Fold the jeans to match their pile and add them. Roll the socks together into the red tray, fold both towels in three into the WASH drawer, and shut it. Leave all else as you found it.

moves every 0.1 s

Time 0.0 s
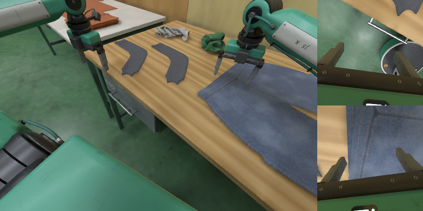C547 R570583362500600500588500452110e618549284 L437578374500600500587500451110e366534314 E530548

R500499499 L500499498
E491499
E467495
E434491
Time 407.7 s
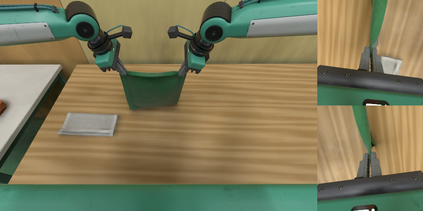C552 R522588360475593525503475597004e621518310 L468588361526593524497526403004e372529303 E500552

R505469534 L505469532502498500500
R505472535502499500500 L504471533502498500500
R505474537502499500500 L504473535
R505475537503499500500e487498508 L504476535502499500500e520492513
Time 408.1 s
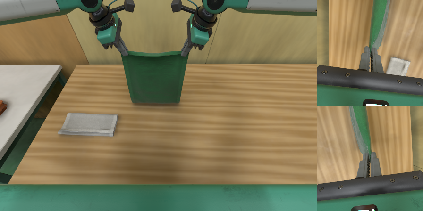C552 R524576375474593527501472596004e618517312 L470576375526593526499527404004e379526308 E500552

R504479535e486498508 L504479534503498500500e520492512
R504481532503499499500e486500509 L503481531503498500500e519495511
R503486526e487502509 L502486524502499500500e515499510
R502490520502500500500 L501490518e512500508
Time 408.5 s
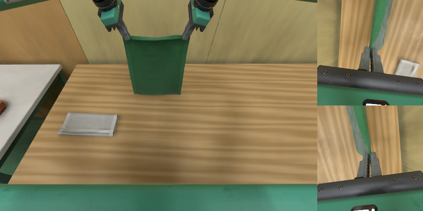C552 R525568389474592529499470595004e613516314 L471568388526592529500530405004e386523312 E500552

R501494510 L501494510
L501497502501500500500
L500499498
L499499498
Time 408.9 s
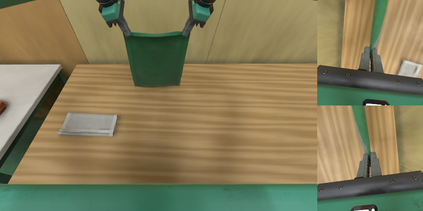C552 R526567392474592530500469595004e612516315 L471567391526592530500531405004e387522313 E500552

hold
hold
hold
hold
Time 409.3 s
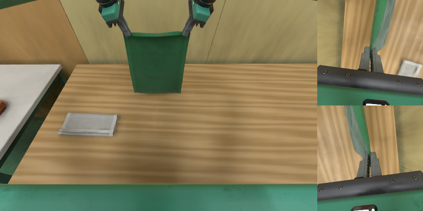C552 R526567392474592530500469595004e612516315 L471567391526592529500530405004e387523313 E500552

hold
R500508498 L500508498
R500519498 L500519498
R500529495 L500529495
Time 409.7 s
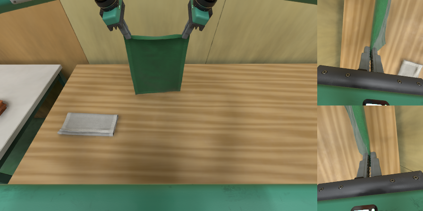C552 R526571392474592530500469595004e612518316 L471571391526592530500530405004e387524313 E500552

R500532490e505511502 L500531489e494511500
R500525477e509505497 L500525477e489506495
R500515465e512500492 L500514466e486502491
R500512461e513500491 L500511461e485502490
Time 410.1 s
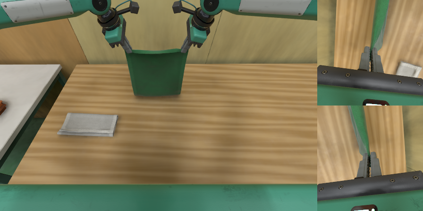C552 R526582383474592530500469595004e617520313 L471582383526592530500531405004e382527310 E500552

R500515462e511502493 L500515462e486504491
R500520466e510504495 L500522466e488506493
R500524469e508504496 L500525469
R500526470 L500526470
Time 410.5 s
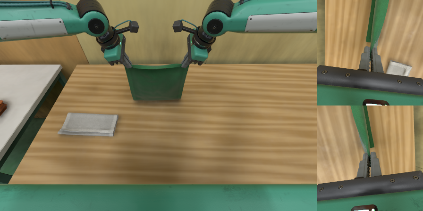C552 R526590369474592530500469595004e622521311 L471590369526592530501531405004e376529307 E500552

R499526469 L500526469
R500527469 L500526469
R500526470 L500526470
R500527470 L500527471
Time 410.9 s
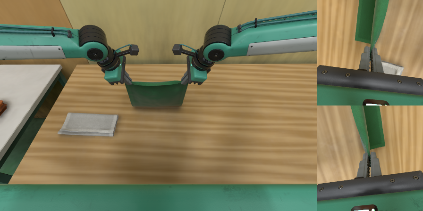C552 R526602357474592530500469595004e624524310 L471602356526592530500531405004e372534305 E500552

R500527470e501508502 L500526471e496509499
R500526470e500508503 L500526470e497509500
R499526470e500511504 L500526469e498511501
R500527470e500514505 L500527469
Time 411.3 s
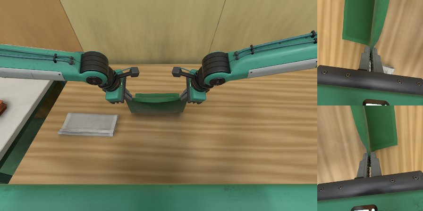C552 R526613345474592530500469595004e625528311 L472613344526592530501531405004e371538305 E500552

R500527470 L500527470
R500527470 L500527471
R500528471500499500500 L500528472
R500529471 L500529471
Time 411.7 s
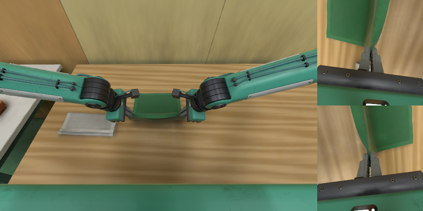C552 R526625333474592530500469595004e625536313 L472625332526592530501531405004e370545306 E500552

R500529472 L500529471
R500529473 L500528473
R500530473e495527508 L500530473e504525506
R500530473500500499500 L500530473
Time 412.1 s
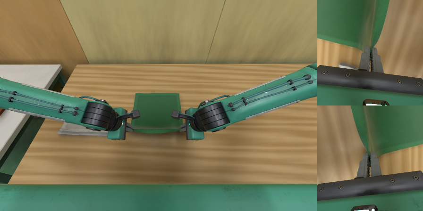C552 R526636323474592530500469595004e624547317 L472635322526592530501530405004e370555307 E500552

R500530473 L500530473
R500529475 L500529475
R500525479 L500526479
R500520483 L500520483
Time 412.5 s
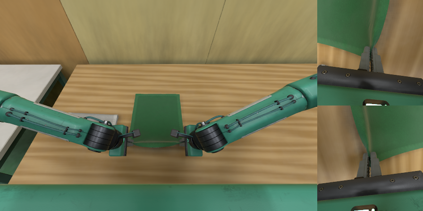C552 R526649312474592530500469595004e622561319 L472650311526592530501530405004e371567307 E500552

R501515487 L500515487e504511502
R501508493 L499508493e505504502
Le502502500
L500499499
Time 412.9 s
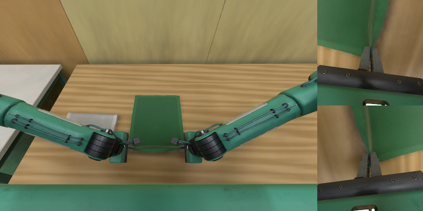C552 R526654308474592530500469595004e621566319 L472654308526592530501530405004e372571307 E500552

hold
hold
R500494502496500500500 L500494503496500501500
R500489505491500500500 L500488506492500501500
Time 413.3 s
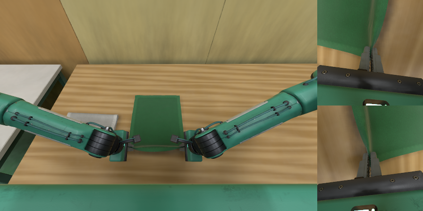C552 R526652309474593526500473596004e621564319 L472652309526593526500527404004e372569308 E500552

R500485509487500500500e505470499 L500484509487500500500
R500483512484500500500 L500484511484500500500
R500484514483500500500 L500485515483499500500
R500487517483500500500e503479498 L500487517483499500500
